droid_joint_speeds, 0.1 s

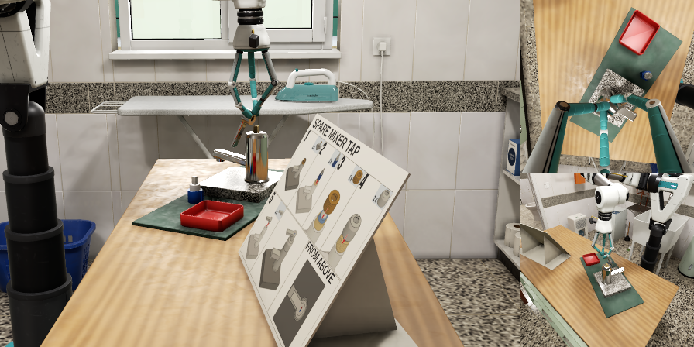R joints 102 27 -105 104 96 -78 -82, 570 -42 207, 3 -1 -100, -92 38 -3, 7, tips 0 0 193, 16 4 198, -14 0 197. Torso joints 489. Camera 656 -1568 484, -5 96 -27, 100 5 0

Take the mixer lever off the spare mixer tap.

[-0.14, 0.32, -0.34, 0.33, -0.56, 0.30, 0.12, 0.70, 0.000, 0.013, -0.003, -0.031, -0.013, -0.025, 0.031, -0.004, -0.025, 0.002]
